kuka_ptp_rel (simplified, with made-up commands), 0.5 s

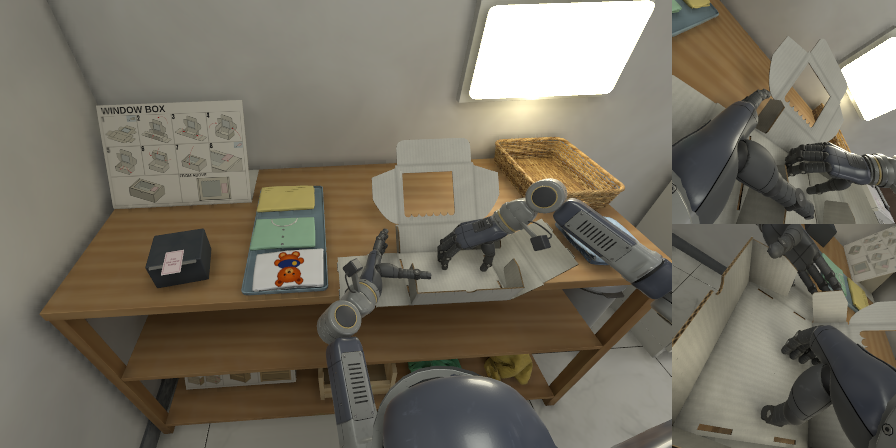R joints 24 62 -61 74 78 -78 -41, 535 -31 796, 1 1 -100, 19 98 1, 75, tips 15 1 124, 21 91 125, 4 92 125, -12 92 121, -27 94 108. L joints 68 9 -59 101 77 -51 31, 517 108 857, 23 -97 -2, -97 -23 13, 96, tips 17 19 120, 27 -143 97, 4 -153 102, -18 -145 98, -18 -36 97. Torso joints 435. Base. Camera 11 299 1400, 76 -3 -65, -6 -100 -2

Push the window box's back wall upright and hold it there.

R: GRIP(73.4)
L: PTP_REL {A1 -8.20, A2 8.59, A3 0.94, A4 -8.32, A5 8.84, A6 5.41, A7 -4.44}
L: SET_thumb({thumb_x 6.5, thumb_y -0.3, thumb_z 1.5})
L: SET_little({little_x -0.2, little_y 2.1, little_z -5.0})
